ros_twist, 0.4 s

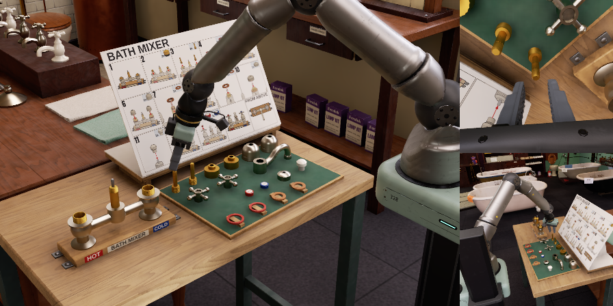R 410 -503 917, 24 -20 -95, 64 76 0, 27. Base. Camera 1186 677 1680, -56 -69 -47, -77 64 -1

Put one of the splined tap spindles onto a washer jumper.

twist: {linear: {x: 0.000, y: 0.000, z: -0.067}, angular: {x: 0.00, y: 0.00, z: 0.00}}
gripper: {position: 0.027}
cmd_vel: {linear: {x: 0.000, y: 0.000}, angular: {z: 0.000}}
